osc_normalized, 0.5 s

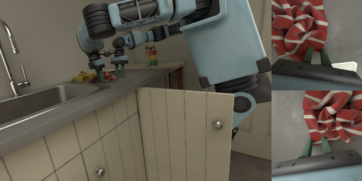R 536 114 925, -1 18 -98, 100 8 0, 31. L 552 267 926, -4 -12 -99, -93 37 -1, 26. Base. Camera -75 843 1064, 55 -80 -26, -84 -53 -12

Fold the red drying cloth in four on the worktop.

[0.000, 0.003, -0.016, -0.011, 0.004, 0.000, 0.63, -0.001, -0.003, -0.037, 0.000, -0.004, 0.000, 0.66, 0.000, 0.000, 0.000]
